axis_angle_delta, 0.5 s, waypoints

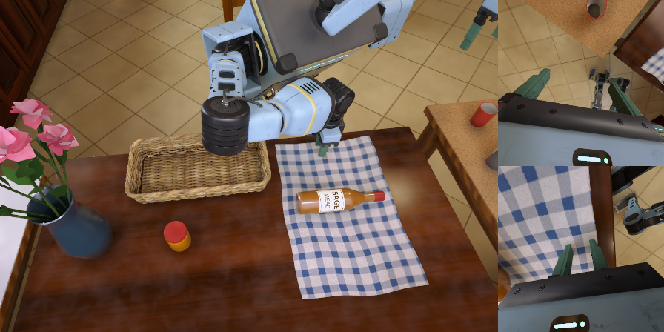R 366 -91 14, 0 0 -100, -93 37 0, 32. L 387 365 252, 0 0 -100, 0 -100 0, 110. Base. Camera 789 -528 760, -51 24 -83, 44 90 -2

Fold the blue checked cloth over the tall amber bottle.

right position: 0.5 -0.1 -0.3; rotation: -0.30 0.95 -0.01 0.7; gripper: 2.0
left position: 0.0 0.0 0.0; rotation: 0.93 -0.32 -0.16 0.1
base: 0.0 0.0 0.0
